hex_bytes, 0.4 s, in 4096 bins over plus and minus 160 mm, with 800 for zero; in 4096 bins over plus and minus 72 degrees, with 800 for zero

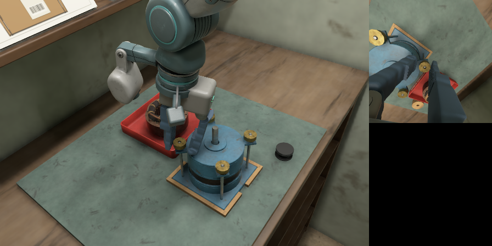R -47 421 423, -14 99 5, -94 -14 30, 31. Camera 545, -4 66 75, 100 6 0

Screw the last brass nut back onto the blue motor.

87F7C47F48008B42B4A77
